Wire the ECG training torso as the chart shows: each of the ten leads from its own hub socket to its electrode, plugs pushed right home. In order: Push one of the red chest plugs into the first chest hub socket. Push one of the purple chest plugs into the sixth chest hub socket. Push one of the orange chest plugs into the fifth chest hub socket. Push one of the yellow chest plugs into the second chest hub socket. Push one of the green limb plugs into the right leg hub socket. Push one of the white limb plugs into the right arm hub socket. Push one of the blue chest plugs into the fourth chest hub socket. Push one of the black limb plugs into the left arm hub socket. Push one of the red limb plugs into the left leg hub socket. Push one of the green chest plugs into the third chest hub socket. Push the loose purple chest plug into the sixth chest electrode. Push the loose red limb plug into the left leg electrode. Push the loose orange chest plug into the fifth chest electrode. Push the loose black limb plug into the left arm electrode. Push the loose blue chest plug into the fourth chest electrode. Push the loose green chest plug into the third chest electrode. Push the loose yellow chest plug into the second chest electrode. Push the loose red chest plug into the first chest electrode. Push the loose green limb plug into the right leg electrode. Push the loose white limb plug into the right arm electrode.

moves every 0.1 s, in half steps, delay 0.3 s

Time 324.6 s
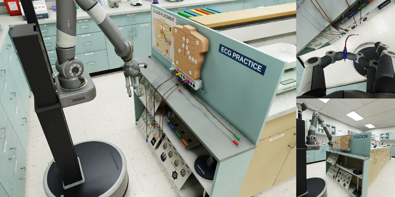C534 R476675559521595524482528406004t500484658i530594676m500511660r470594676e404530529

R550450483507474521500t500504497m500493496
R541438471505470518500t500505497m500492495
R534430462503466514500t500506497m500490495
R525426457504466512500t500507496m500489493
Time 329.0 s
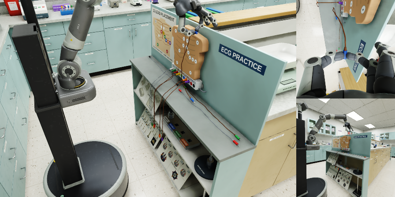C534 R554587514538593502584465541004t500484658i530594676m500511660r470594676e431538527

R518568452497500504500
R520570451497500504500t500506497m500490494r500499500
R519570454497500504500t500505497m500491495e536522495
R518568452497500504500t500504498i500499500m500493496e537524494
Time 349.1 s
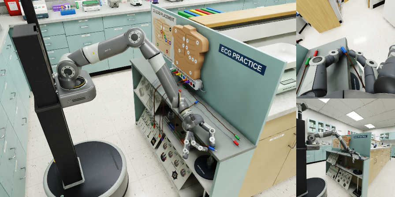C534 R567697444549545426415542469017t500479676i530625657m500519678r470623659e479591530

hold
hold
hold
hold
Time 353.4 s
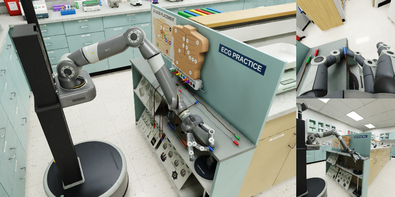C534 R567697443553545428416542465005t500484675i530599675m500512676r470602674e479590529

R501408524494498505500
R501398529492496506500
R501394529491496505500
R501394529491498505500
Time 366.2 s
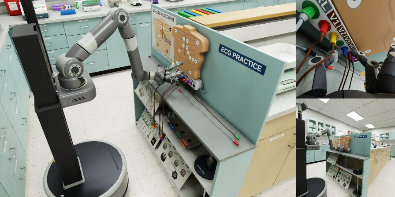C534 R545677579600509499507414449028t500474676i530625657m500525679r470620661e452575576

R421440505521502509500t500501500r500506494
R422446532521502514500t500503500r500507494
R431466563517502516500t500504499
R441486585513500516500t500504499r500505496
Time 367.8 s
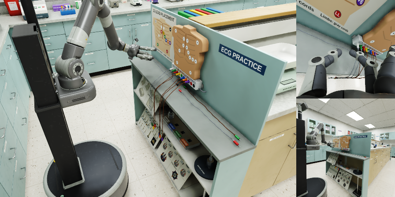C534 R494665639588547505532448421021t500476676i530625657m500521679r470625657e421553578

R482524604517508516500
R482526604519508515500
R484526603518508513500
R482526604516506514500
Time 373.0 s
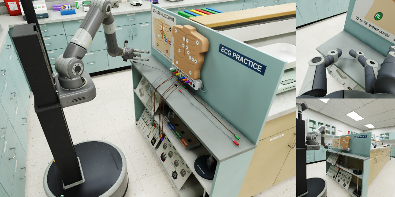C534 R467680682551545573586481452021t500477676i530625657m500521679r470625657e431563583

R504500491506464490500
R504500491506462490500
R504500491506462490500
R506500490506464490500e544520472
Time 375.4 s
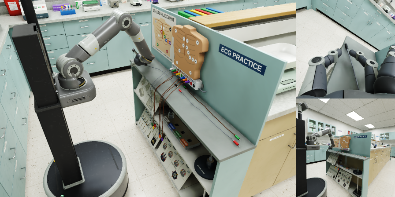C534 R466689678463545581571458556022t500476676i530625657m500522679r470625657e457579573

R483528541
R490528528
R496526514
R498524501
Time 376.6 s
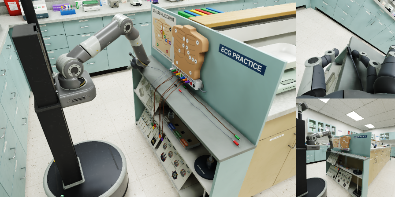C534 R459699685464545581572458556040t500467676i530625657m500530679r470625657e457586579

hold
hold
hold
R504498500t500505500m500496500
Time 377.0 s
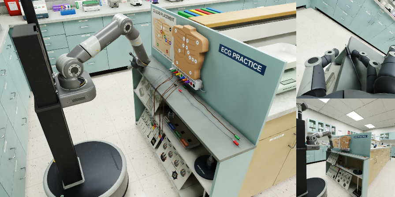C534 R460698685463545581571458556039t500467676i530625657m500530678r470625657e457587579

R508496503499498498500m500490501
R508494503t500505500m500495501
R505494504500498500500t500505500m500495500
Rt500505500m500497500
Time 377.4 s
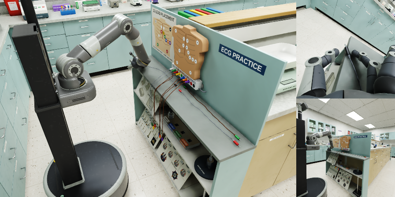C534 R461698686463546581571458556033t500470676i530625657m500527678r470625657e457587579

Rt500503499m500493498r500499501
Rt500509497i500497503m500484494r500496503
Rt500503499i500499500m500496498r500499500
R496500497t500500501i500501499m500505502r500502498
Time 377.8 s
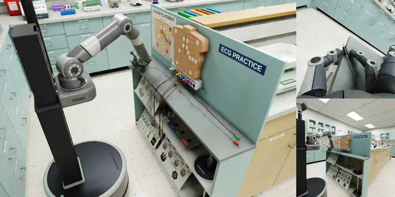C534 R461697686462546581570458557022t500475676i530625657m500521678r470625657e457587579

R494500497i500502498m500509503
Rr500502499
R499500498m500502500
hold
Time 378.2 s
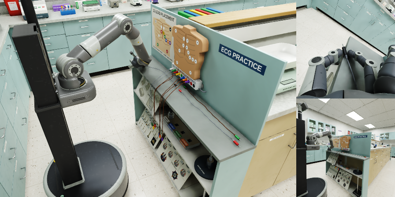C534 R460697686462546581570458557020t500477676i530625657m500520678r470625656e457586579

Rm500499500
hold
Rt500505500m500497500
Rm500496500
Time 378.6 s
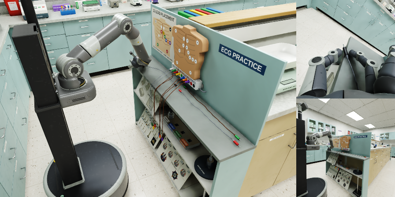C534 R460697686462546581570458557021t500477676i530625657m500521678r470625657e457586579

Rt500505500m500496500
Rt500505500m500496500
Rt500505500m500496500
Rt500501500m500499500
Rt500510495i500497503m500483493r500498502
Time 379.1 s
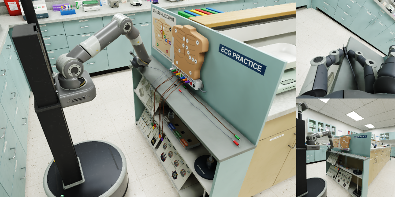C534 R460697686462546581570458557012t500482676i530625657m500517678r470625657e457586579

Rt500520489i500493506m500468483r500494505
Rt500527485i500493506m500460475r500491507
Ri500492506m500461477r500492506
Rt500527486i500492506r500492506
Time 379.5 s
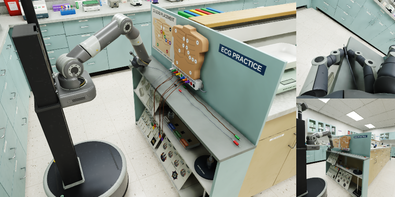C534 R460697686462546581570458557007t500484675i530622659m500514677r470623659e457586579

Ri500492506r500492505
Ri500492505r500492505
Rt500526486i500492505r500492505
Ri500492505r500492505
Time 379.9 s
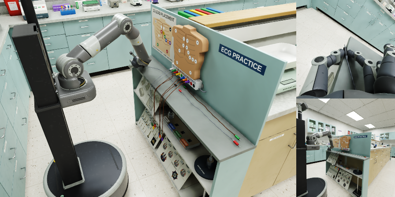C534 R460697686462546581570458557005t500485675i530612667m500514677r470612667e457586579

Ri500492504r500492505
Rr500492504
hold
Ri500495502
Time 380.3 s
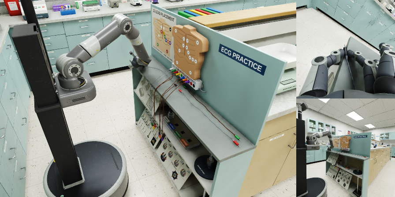C534 R460697686462546581570458557005t500485675i530602673m500514677r470602673e457586579

Rr500497501
hold
R500496500
R505480497503504501500
R512458496507510501500
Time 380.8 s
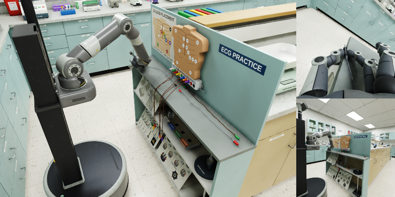C534 R460697686462546581570458557005t500485675i530595676m500514677r470595676e457586579

R521432493509516500500
R528412492512520501500
R529400491514522501500e483436459
R530398493515524503500
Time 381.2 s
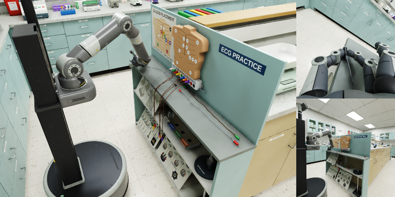C534 R462691685467543584574456552005t500485675i530595676m500514677r470594676e456580575

R530398493515524503500
R532398492514524501500
R530398493514524501500
R529398494515524503500
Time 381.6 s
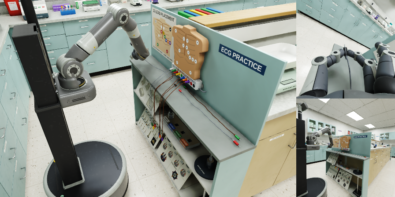C534 R470666684484532593583453530005t500485675i530595676m500514677r470595676e452566565

R530398493515526503500e460450471
R530398493516526501500e454452477
R529398496516524501500e454456477
R531398495514524501500
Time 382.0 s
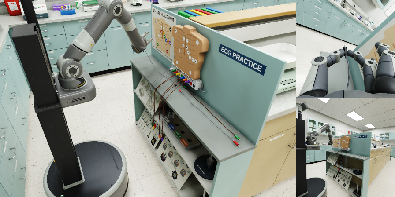C534 R477646682500523597587452512005t500485675i530595676m500514677r470594676e444554557

R531398495514524501500
R529396494516526501500
R529396496514526501500
R527398495514524501500
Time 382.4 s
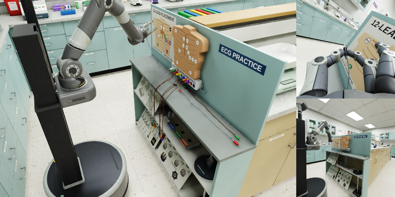C534 R484623681518512598588453490005t500485675i530595676m500514677r470594676e434545551

R520410496514520501500
R512420498512518501500
R507428501509516500500
R503432501507514501500
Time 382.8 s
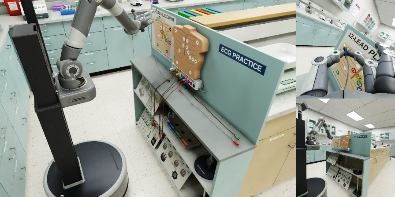C534 R491600679536502593584456469005t500485675i530595676m500514677r470594676e424538547

R502436499507514501500
R499434498509514500500
R495434498509516500500
R490436494506518499500
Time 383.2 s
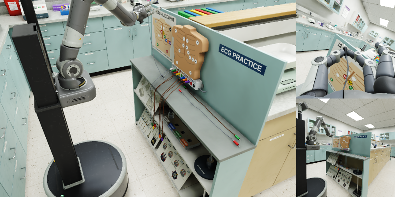C534 R493584679546497589581460457005t500485675i530595676m500514676r470594676e416535545

R478442480504520495500
R466452466501524493500
R451468449498530488500
R440482437493532483500
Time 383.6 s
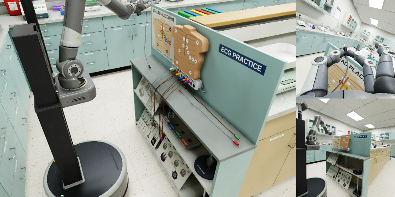C534 R490568677558491581573462443005t500485675i530595676m500514676r470594676e408532542

R434492431491534482500
R434496426492536484500
R437500427492536484500
R440504425492534484500
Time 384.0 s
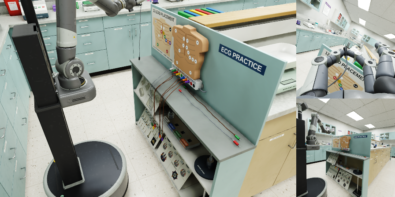C534 R480563666572487569557453432005t500485675i530595676m500514676r470594676e396529534

R460522419491534491500
R483542416492534497500
R508558421495532503500
R526568425497528506500
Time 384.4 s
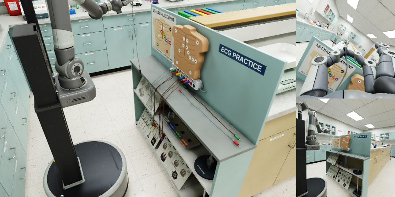C534 R467564648585482550533444424005t500485675i530595676m500514676r470594676e389529529

R534572428497526511500
R537572429497526511500
R538572430497526511500
R538574430498524513500
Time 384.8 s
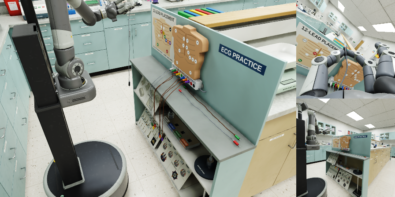C534 R469577631594487531518441421005t500485675i530595676m500514676r470594676e390529530

R537574429498524513500
R536572427498526513500
R535572430498526513500
R535572430495526512500
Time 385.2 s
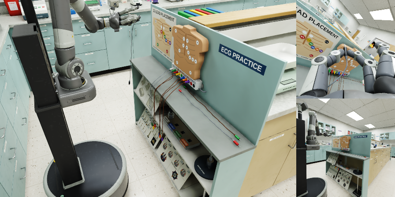C534 R478595612599497512508441420005t500485675i530595676m500514676r470594676e394529534

R537572429495524512500
R538572430498524513500
R536572431498524513500
R535572430498524513500
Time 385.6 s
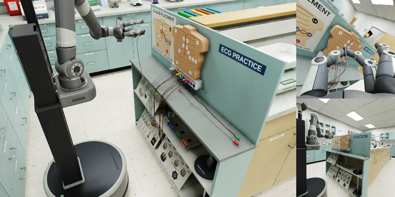C534 R485610598600505495499439421005t500485675i530595676m500514676r470594676e400531541

R537572429498524513500
R537570429496524514500
R536570431496524514500
R536572431498524513500
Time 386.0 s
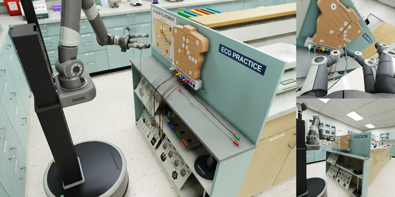C534 R493626582596514477491437423005t500485675i530595676m500514676r470594676e410534548

R537572429497522511500
R538572430497518511500
R542572433491508509500
R547572435488496507500
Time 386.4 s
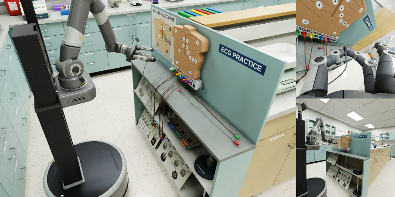C534 R501642566589522460483434427005t500485675i530595676m500514676r470594676e422540555

R551572442484484504500
R554568447480474504500e578552502
R558564456480468504500e579556492
R565558464483468502500e576558490
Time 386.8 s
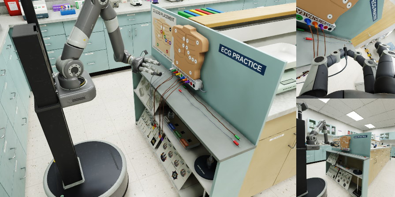C534 R512658551586523455484427433005t500485675i530595676m500514676r470594676e437550559

R569546482485474501500e563550487
R574534499488480499500
R577520514493486499500
R575512522496490500500
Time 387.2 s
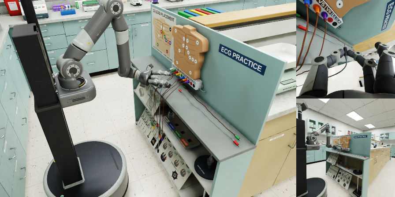C534 R528673542594518472500417444005t500485675i530595676m500514676r470594676e453562558

R570508526496494502500
R565506529
R555500528
R541498522
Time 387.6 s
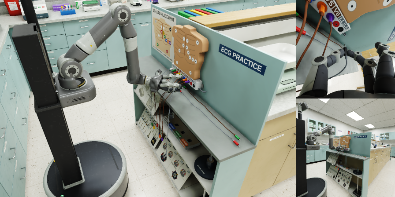C534 R542677545596517478503415448005t500485675i530595676m500514676r470594676e459568557

R522498511
hold
R501498502500498500500
hold
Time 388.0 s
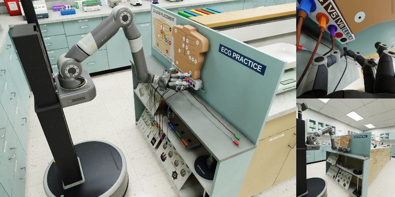C534 R553677550596517478504414449005t500485675i530595676m500514676r470594676e461571557

hold
hold
hold
Ri500505498r500505498
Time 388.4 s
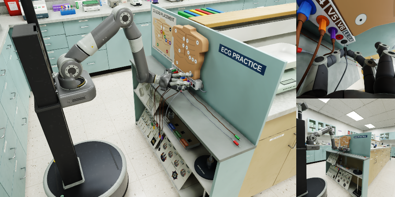C534 R554677550596517479504414449005t500485675i530595676m500514676r470594676e461570557

Ri500516491r500516491
Ri500517491r500517491
Ri500516490r500516490
Ri500515489r500516489
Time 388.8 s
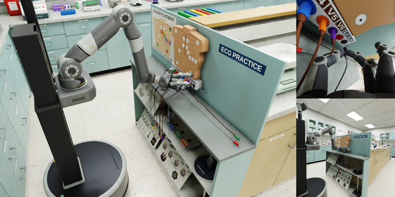C534 R554677550596517479504414449005t500485675i530598675m500514676r470597675e461570557

Ri500514489r500514488
hold
hold
hold
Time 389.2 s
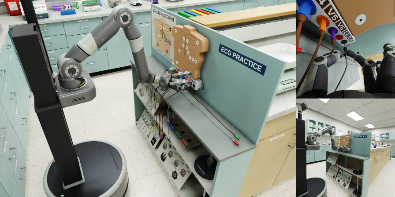C534 R554677550596517479504414449005t500485675i530619662m500514676r470619662e461570557

hold
hold
hold
hold
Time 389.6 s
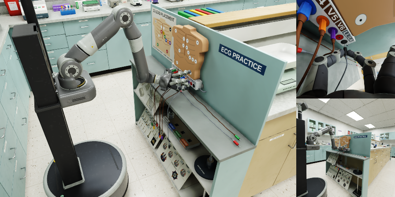C534 R554677550596517479504414449005t500485675i530626656m500514676r470626655e461570557

hold
hold
hold
hold
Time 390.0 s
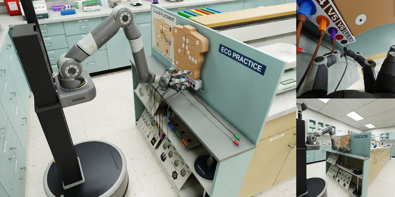C534 R554677550596517479504414449005t500485675i530626656m500514676r470626655e461570557

hold
hold
hold
R503500501
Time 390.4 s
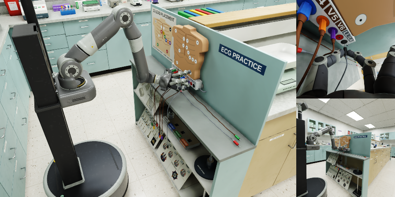C534 R554677550596517479504414449005t500485675i530626656m500514676r470626655e461570557

R506500503502500499500
R509500504
R509502504
R508502503
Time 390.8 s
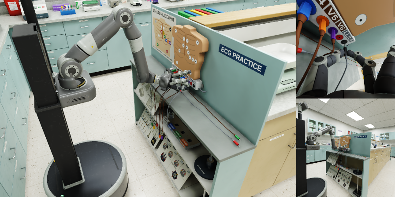C534 R554677550596517479504414449005t500485675i530626656m500514676r470626655e461571557

R509500504
R511498503
R512498505
R509500504
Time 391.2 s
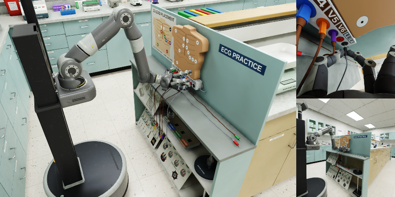C534 R556678551596517479504415448005t500485675i530626656m500514676r470626655e462571557

Re504504495
R505498504
hold
hold
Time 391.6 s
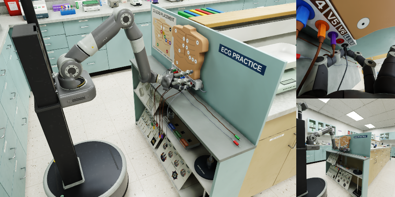C534 R557678552596517479504415448005t500485675i530626656m500514676r470626655e462572557

hold
hold
R509498504
R513498507
